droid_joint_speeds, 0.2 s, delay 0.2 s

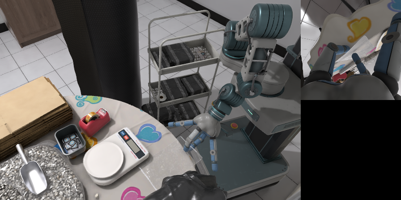R joints 60 -127 40 137 35 -26 54, 451 134 8, 66 25 -71, 66 25 71, 15, tips 0 -17 157, 124 0 138, 0 17 157, -124 0 138. Torso joints 515. Camera 726 522 824, -19 -62 -76, -96 29 -1

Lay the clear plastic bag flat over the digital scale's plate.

[0.00, 0.00, 0.00, 0.00, 0.00, 0.00, 0.00, 0.92, 0.000, 0.005, 0.003, 0.002, 0.000, -0.008, 0.000, -0.006, 0.004, 0.000, 0.000, 0.000, 0.000]
